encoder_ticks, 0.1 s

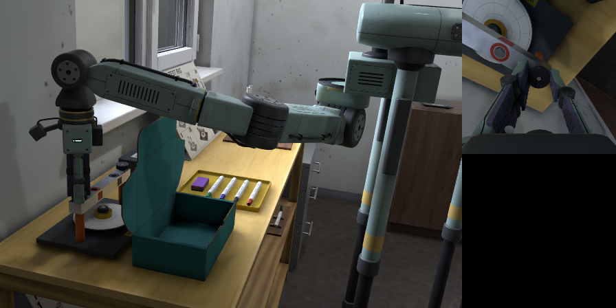R joints -71 99 81 58 -93 -102 160, 714 430 128, 1 0 -100, -53 85 -1, 28. Torso joints 616. Base. Camera 226 1205 521, 21 -92 -32, -97 -25 7
1242,3173,2968,2707,990,887,3867,28,616,0,0,2048

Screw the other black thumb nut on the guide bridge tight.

1244,3173,2968,2705,991,885,3887,18,616,0,0,2048
